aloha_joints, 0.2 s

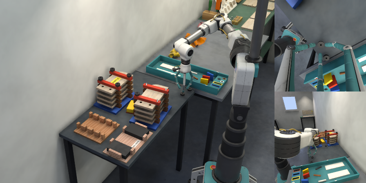R joints 100 75 -114 124 -98 76 -47, 357 -291 57, 0 0 -100, 10 -99 0, 41, tips 0 -27 199, 23 13 199, -23 14 200. Torso joints 354. Base. Camera 226 1748 1437, 18 -80 -57, -98 -22 0
[1.740, 1.312, -1.989, 2.160, -1.710, 1.318, -0.817, 0.23, 0.000, -0.027, 0.199, 0.023, 0.013, 0.199, -0.023, 0.014, 0.200, 0.354, 0.000, 0.000, 0.000]

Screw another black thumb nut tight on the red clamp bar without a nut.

[1.718, 1.310, -2.007, 2.157, -1.743, 1.280, -0.845, 0.24, 0.000, -0.027, 0.199, 0.023, 0.013, 0.199, -0.024, 0.014, 0.200, 0.354, 0.000, 0.000, 0.000]
